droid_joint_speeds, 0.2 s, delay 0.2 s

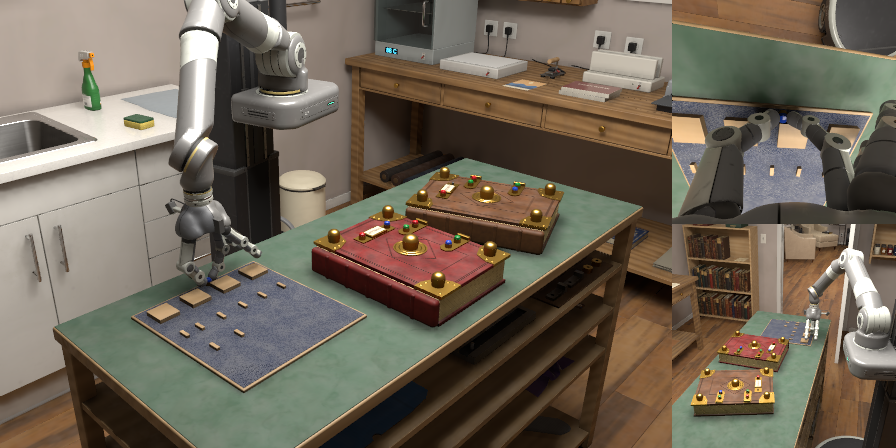R joints 81 57 17 83 -33 52 -154, 273 -585 893, 0 4 -100, 13 99 4, 8, tips 0 -18 176, 30 122 159, 0 13 178, -30 122 160. Torso joints 868. Base. Camera 1200 -1557 1616, -48 77 -42, 85 53 0

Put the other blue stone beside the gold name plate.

[0.05, -0.24, 0.15, 0.25, -0.12, 0.04, -0.01, 1.00, 0.000, 0.011, -0.006, 0.000, -0.018, 0.016, 0.000, -0.010, -0.007, 0.000, -0.025, 0.021, -0.004, 0.000, 0.000, 0.00]
